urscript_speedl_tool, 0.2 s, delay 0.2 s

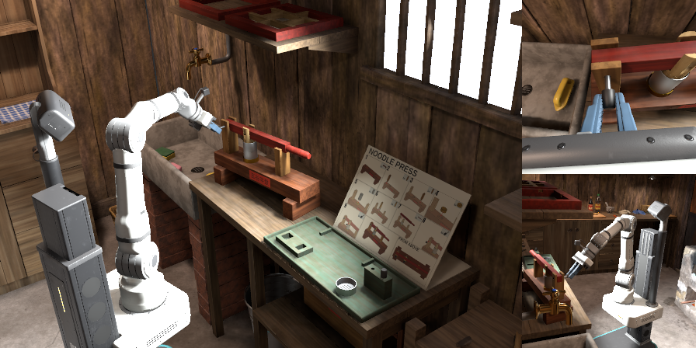R -216 897 2074, 50 73 47, 68 0 -73, 16. Camera 1129, -2 47 88, 100 5 0

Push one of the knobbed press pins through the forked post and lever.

speedl(in_tool([0.022, 0.003, 0.017, 0.00, 0.00, 0.00]), a=5)
rq_move(239)
